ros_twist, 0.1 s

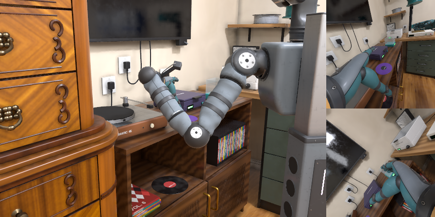R 512 -110 975, 19 98 -2, 98 -19 1, 96, tips 15 -12 123, 21 106 124, 4 106 125, -13 107 122, -28 104 102. L 261 358 889, 26 -54 -80, -93 9 -36, 96, tips 15 12 123, 27 -145 95, 4 -153 102, -18 -145 97, -38 -123 85. Camera -871 538 1140, 96 -10 -25, -10 -99 0

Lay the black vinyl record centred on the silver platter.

right_twist: {linear: {x: 0.000, y: 0.000, z: 0.000}, angular: {x: 0.00, y: 0.00, z: 0.00}}
right_gripper: {position: 0.096}
right_thumb: {thumb_x: 0.000, thumb_y: 0.000, thumb_z: 0.000}
right_index: {index_x: 0.000, index_y: 0.000, index_z: 0.000}
right_middle: {middle_x: 0.000, middle_y: 0.000, middle_z: 0.000}
right_ring: {ring_x: 0.000, ring_y: 0.000, ring_z: 0.000}
right_little: {little_x: 0.000, little_y: 0.000, little_z: 0.000}
left_twist: {linear: {x: 0.026, y: -0.064, z: -0.078}, angular: {x: 0.76, y: -0.17, z: -0.71}}
left_gripper: {position: 0.096}
left_thumb: {thumb_x: 0.000, thumb_y: 0.000, thumb_z: 0.000}
left_index: {index_x: 0.000, index_y: 0.000, index_z: 0.000}
left_middle: {middle_x: 0.000, middle_y: 0.000, middle_z: 0.000}
left_ring: {ring_x: 0.000, ring_y: 0.000, ring_z: 0.000}
left_little: {little_x: 0.000, little_y: 0.000, little_z: 0.000}
